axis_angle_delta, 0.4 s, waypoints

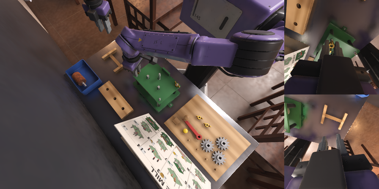R 495 -278 261, 0 1 -100, 54 -84 -1, 28. L 489 -57 160, -1 0 -100, -92 -40 1, 17. Base. Camera 633 249 736, -16 -32 -93, -80 59 -6

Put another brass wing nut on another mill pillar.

right position: 0.0 0.0 0.0
left position: 0.1 0.0 -0.7; rotation: 0.13 -0.69 -0.71 0.7; gripper: 0.0
base: 0.0 0.0 0.0
